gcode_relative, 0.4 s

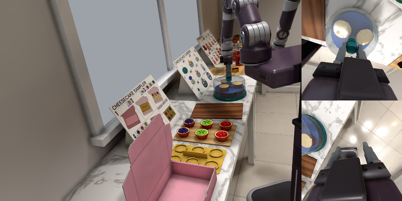R 425 -139 156, 33 5 -94, 13 -99 0, 69. L 480 117 146, 0 0 -100, 91 -41 0, 34. Base. Camera -912 774 686, 91 -9 -39, -17 -97 -17

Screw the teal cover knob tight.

T2 G91 G1 X0.2 Y-0.1 Z-1.3 A-0.4 B-0.3 C-47.1 S20.5
